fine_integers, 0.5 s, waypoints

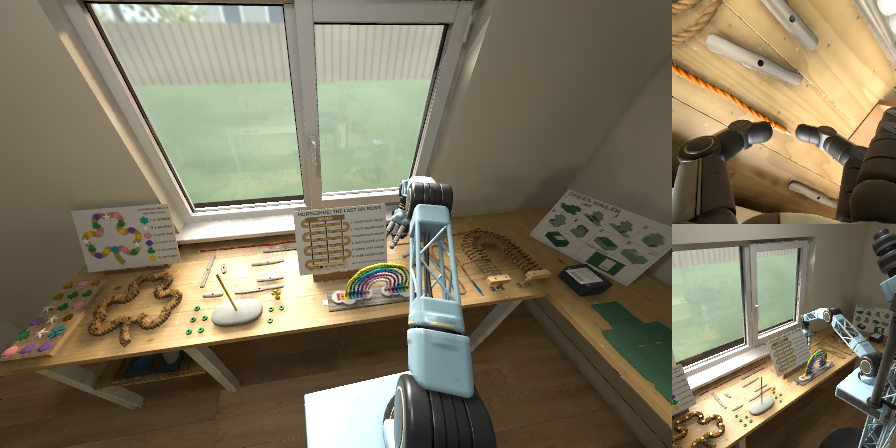R 814 -310 62, -27 10 -96, -52 82 24, 27, tips 0 -26 158, 30 125 157, 0 24 160, -30 125 157. Base. Camera 23 188 906, 75 -14 -65, -19 -98 0
81422,-30967,6242,8425,-27694,-2612,2747,0,-2634,15777,3034,12482,15693,0,2444,15987,-3034,12467,15701,0,0,0

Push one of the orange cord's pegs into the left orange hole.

82978,-31004,4490,13726,-27538,-1867,2789,0,-2630,15782,3034,12485,15701,0,2459,15965,-3034,12399,15758,4,0,2
